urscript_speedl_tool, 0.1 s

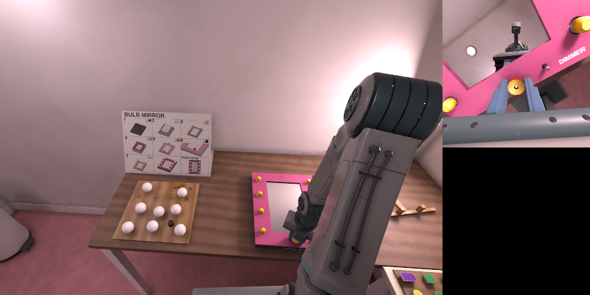R 264 733 332, 0 100 0, 86 0 -52, 24. Base. Camera 781, 0 67 75, 100 0 0

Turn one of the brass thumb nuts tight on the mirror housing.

speedl(in_tool([-0.004, 0.003, 0.000, -0.01, 0.00, 1.85]), a=5)
rq_move(255)
set_base([0.000, 0.000, 0.00])
